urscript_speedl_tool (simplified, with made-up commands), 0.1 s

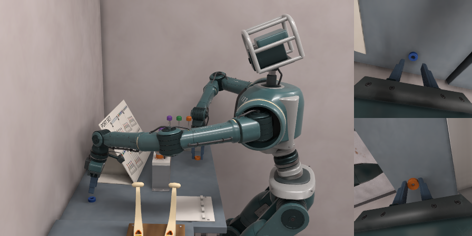R 110 706 1683, 0 100 0, -98 0 18, 29. L -313 704 1355, -21 98 2, 0 2 -100, 44. Base. Camera 1525, 1 29 96, 100 -2 0

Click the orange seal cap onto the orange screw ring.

right: speedl(in_tool([0.176, 0.116, -0.183, 0.00, 0.00, 0.00]), a=5)
right: rq_move(213)
left: speedl(in_tool([0.000, 0.000, 0.000, 0.00, 0.00, 0.00]), a=5)
left: rq_move(154)
set_base([0.000, 0.000, 0.00])
